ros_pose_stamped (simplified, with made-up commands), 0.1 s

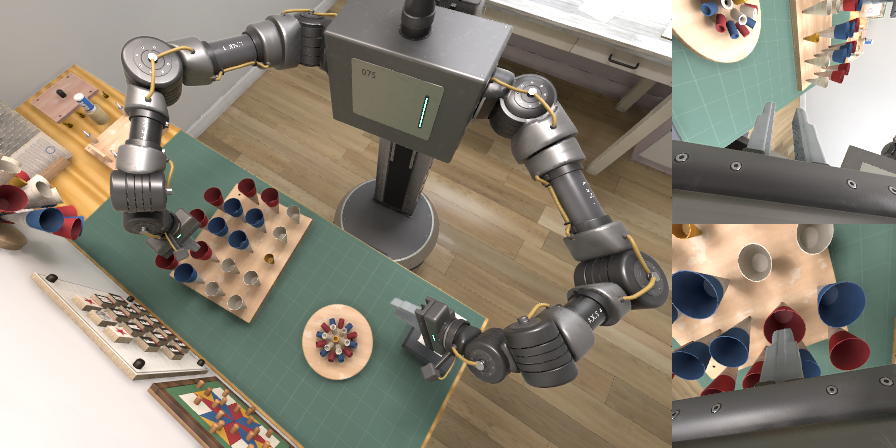R 634 -319 172, 0 0 -100, 99 -16 0, 0. L 529 218 204, -8 -81 -58, -35 -52 78, 21. Base. Camera 665 190 925, -32 -25 -91, -49 87 -7
right_pose: {position: {x: 0.6340, y: -0.3187, z: 0.1725}, orientation: {x: -0.763, y: -0.647, z: 0.000, w: 0.003}}
right_gripper: {position: 0.0000}
left_pose: {position: {x: 0.5290, y: 0.2175, z: 0.2038}, orientation: {x: 0.872, y: -0.175, z: 0.048, w: 0.455}}
left_gripper: {position: 0.0211}
base: {forward: 0.0000, left: 0.0000, turn_left: 0.000}

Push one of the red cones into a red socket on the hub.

right_pose: {position: {x: 0.6340, y: -0.3190, z: 0.1722}, orientation: {x: -0.762, y: -0.648, z: -0.001, w: 0.002}}
right_gripper: {position: 0.0001}
left_pose: {position: {x: 0.5444, y: 0.1712, z: 0.1920}, orientation: {x: 0.877, y: -0.244, z: 0.041, w: 0.412}}
